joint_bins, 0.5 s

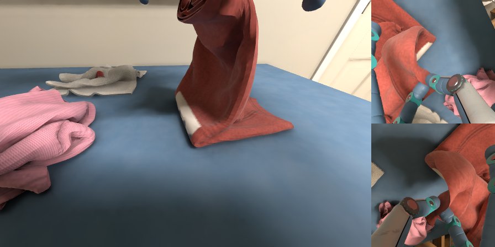R joints 98 18 -57 75 94 -100 -122, 451 47 181, -4 11 -99, -94 -33 0, 1, tips 0 2 121, 76 0 122, 0 16 121, -75 0 122. L joints 117 28 -77 106 -63 88 -61, 304 -3 179, -4 11 -99, -95 -32 0, 0, tips 0 -3 120, 75 0 121, 0 -16 121, -75 0 122. Torso joints 344. Base. Head 9 37. Camera 164 13 148, 79 12 -61, 15 -99 0

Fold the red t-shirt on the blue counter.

126 118 136 123 136 150 133 0 128 128 128 128 128 128 128 128 128 128 128 128 131 136 125 138 147 151 129 0 128 128 128 128 128 128 128 128 128 128 128 128 127 128 128 128 128 128
